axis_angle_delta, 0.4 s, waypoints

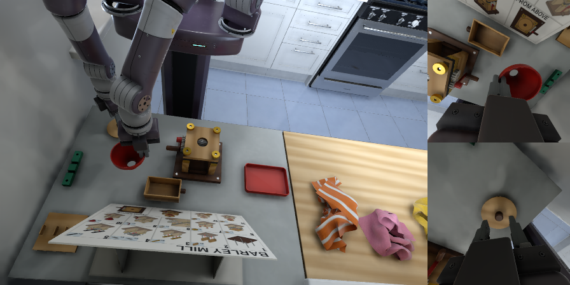R 314 -191 68, 0 0 -100, -71 -70 0, 44. L 488 -46 156, 1 0 -100, 26 -97 0, 4. Base. Camera 804 91 716, -56 9 -83, -5 99 15

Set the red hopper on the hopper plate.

right position: 0.0 0.0 0.0; rotation: -0.02 0.00 -1.00 14.5
left position: -3.7 12.6 6.9; rotation: 0.01 0.03 -1.00 20.8; gripper: 0.0
base: 0.0 0.0 0.0
